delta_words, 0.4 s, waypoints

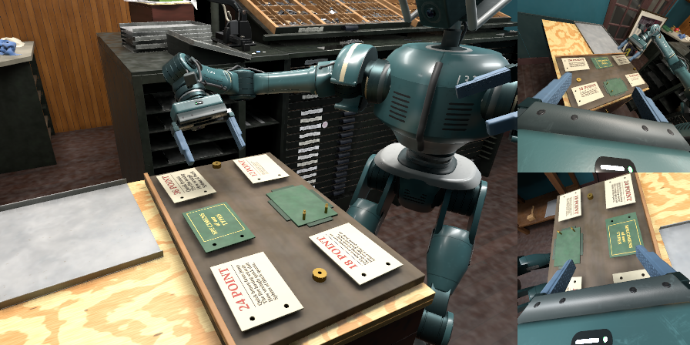R -86 322 710, 43 68 -60, -85 7 -53, 110. L 320 154 508, -89 42 15, 10 -13 99, 110. Base. Camera 490, 1 47 89, 100 -2 0

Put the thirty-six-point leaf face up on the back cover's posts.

R left 76 down 48 away 28 tipaway 7 cw 2 tipleft 9 L right 0 B500500500
